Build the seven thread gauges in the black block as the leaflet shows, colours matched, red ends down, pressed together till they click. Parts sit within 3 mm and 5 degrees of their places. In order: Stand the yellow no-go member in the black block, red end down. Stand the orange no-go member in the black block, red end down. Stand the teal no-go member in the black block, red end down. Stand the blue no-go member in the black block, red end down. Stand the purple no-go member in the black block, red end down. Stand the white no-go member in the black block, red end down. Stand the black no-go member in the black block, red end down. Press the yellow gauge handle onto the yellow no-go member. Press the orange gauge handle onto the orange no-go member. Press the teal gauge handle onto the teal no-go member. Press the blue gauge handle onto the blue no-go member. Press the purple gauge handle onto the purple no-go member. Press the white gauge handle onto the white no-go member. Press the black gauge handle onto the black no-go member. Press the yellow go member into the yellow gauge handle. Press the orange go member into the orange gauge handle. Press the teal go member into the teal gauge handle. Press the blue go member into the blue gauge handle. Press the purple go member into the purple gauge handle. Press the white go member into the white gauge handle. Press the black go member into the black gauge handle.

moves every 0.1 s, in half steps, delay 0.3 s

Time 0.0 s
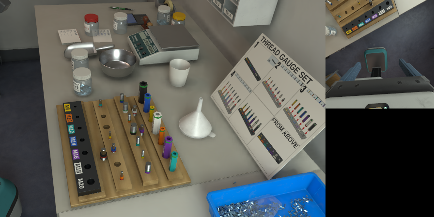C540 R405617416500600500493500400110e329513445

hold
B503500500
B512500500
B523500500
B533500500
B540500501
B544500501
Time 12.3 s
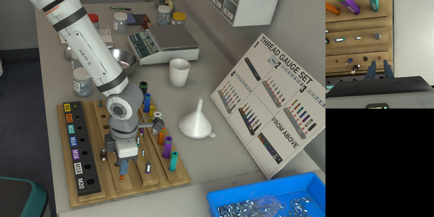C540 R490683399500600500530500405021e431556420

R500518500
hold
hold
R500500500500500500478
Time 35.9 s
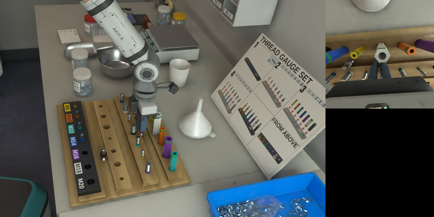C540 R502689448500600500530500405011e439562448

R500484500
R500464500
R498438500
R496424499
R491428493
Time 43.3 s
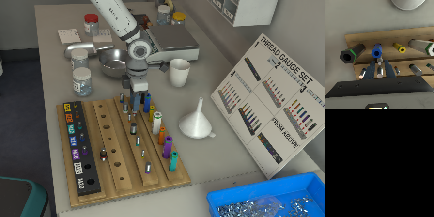C540 R495687471500600500530500405027e435558461

hold
R500498500500500500473
hold
hold
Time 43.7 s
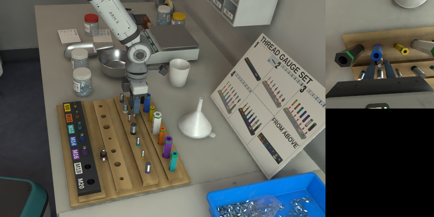C540 R495689471500600500530500405027e436559462

hold
hold
hold
hold
hold
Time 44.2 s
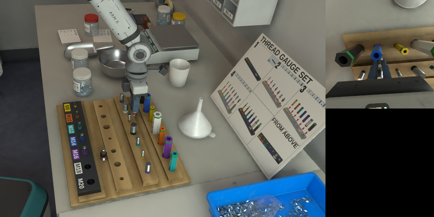C540 R495689471500600500530500405012e436559462

R500488500
R500472500
R500446500
R497430496
R490428477
R481438456
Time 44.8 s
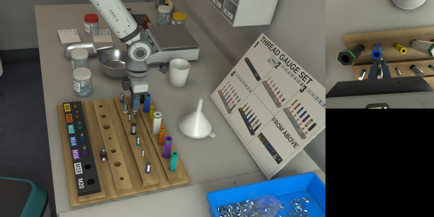C540 R495687471500600500530500405011e435557461

R469456430
R462474413
R459490403
R459500403
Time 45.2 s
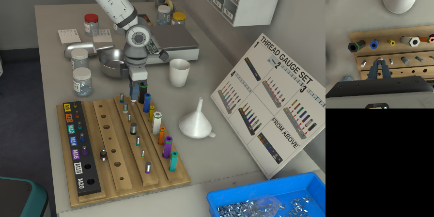C540 R493673467500600500530500405011e428548458

R457508403
R457510403
R457514403
R459518405
